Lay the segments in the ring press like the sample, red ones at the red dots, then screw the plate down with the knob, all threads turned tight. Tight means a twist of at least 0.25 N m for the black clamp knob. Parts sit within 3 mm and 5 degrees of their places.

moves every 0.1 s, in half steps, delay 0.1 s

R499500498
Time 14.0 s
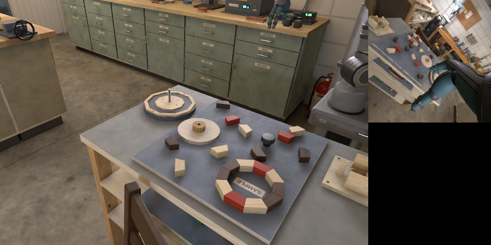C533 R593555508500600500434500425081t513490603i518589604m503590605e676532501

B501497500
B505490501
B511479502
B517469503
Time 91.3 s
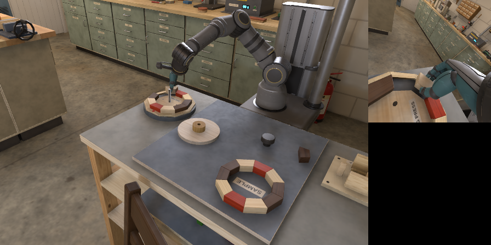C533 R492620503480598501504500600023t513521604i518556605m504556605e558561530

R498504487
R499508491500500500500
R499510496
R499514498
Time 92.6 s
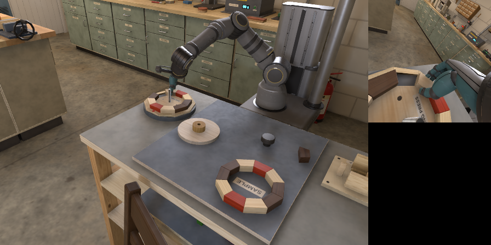C533 R492623501480598501505500600026t513519604i518557605m504557605e556562529

R499494498t500499500i500502500m500503500
R501476497500496500500t500496500i500505500m500507501
R504458495500490500500t500492500i500509500m500510500
R519454482501470497500t500494500
R535462469499452496500m500504500
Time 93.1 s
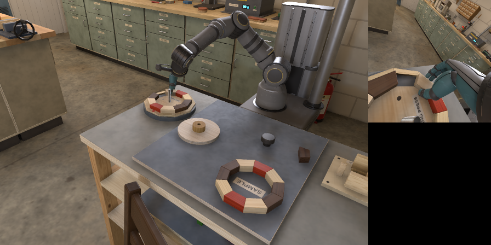C533 R492620501480598501503500600036t513515605i518563605m504564605e557561529

R549474454501438494500
R555484450503430493500e550466527
R558492446503428493500e546474529
R559498445503428493500e543480531
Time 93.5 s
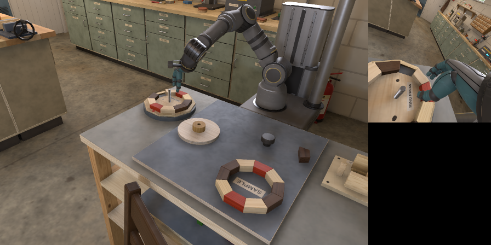C533 R499615495483599496474500597044t513511604i518567605m504568605e565555531

R559500445503428493500e539486532
R559500445504428495500e533492533
R559498445504428495500e525500536
R558498443504428495500e516508538
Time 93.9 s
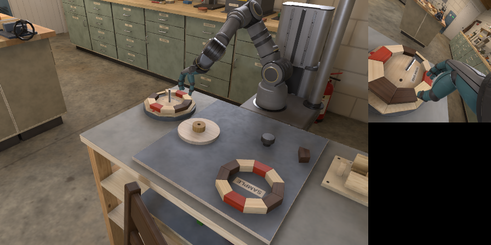C533 R508615486489599492438499579044t513511604i518567605m504568605e571553536

R558498443505428497500e509514538
R558500443507426495500e502518538
R558500443505426497500e497520534
R558500443505428497500e491522533
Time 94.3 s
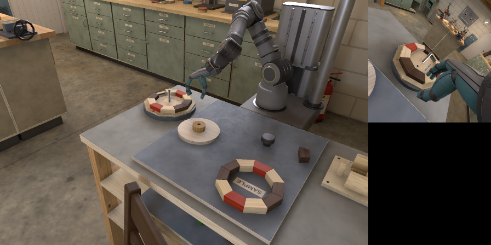C533 R518615477495600492413499548044t513511604i518567605m504568605e573554542

R558498443506428498500e488524528
R560500442506428498500e484526523
R558500443507428500500e482528520
R560500442507428500500e477526513
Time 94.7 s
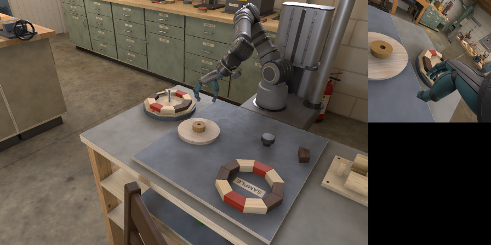C533 R527615468499600494401499510044t513511604i518567605m504568605e572558546

R560500442506426501500e475528513
R560498442506426501500e471526508
R561500444506428501500e470528502
R560498442506428501500e468526495
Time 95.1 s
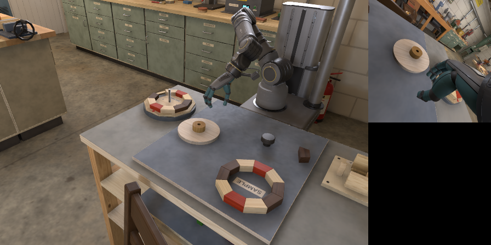C533 R537615459500600498404499471044t513511604i518567605m504568605e568562548

R560500442506428501500e467524491
R560500442505428504500e464526486
R561500444503426505500e462526480
R561500444503426505500e460526477
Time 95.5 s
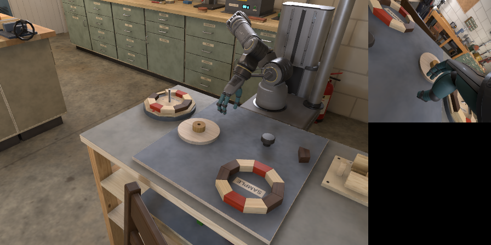C533 R546615450499600501423500436044t513511604i518567605m504568605e563565547

R561500444503426505500e460526469
R561500444503428505500e458526463
R561500444503428505500e458526456
R558498443502428506500e457528452
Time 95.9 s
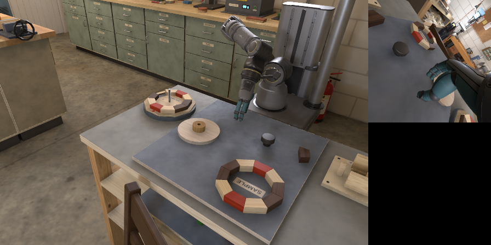C533 R556615441495600502455500411044t513511604i518567605m504568605e556569542

R561500444501428504500e458530446
R559500445499428506500e459532441
R561500444499428506500e460534435
R559500445499426506500e465532432
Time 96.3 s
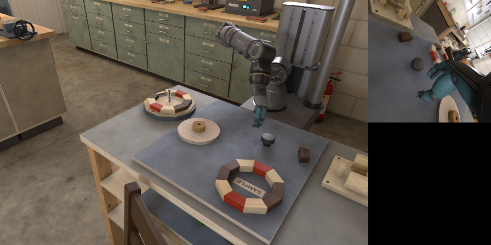C533 R565615432491600501493500400044t513511604i518567605m504568605e550574534

R561500444499426506500e476518429
R559500445497426507500e483512426
R562500445497428507500e486512423
R559500445496428505500e492510421
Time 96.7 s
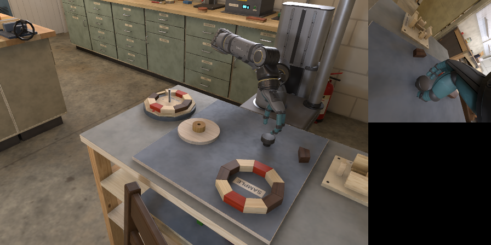C533 R575615423488599496533500405044t513511604i518567605m504568605e545577523

R559500445496428505500e496512416
R559500445493428505500e503506416
R560502446493428505500e510502413
R559506448493428505500e514506410
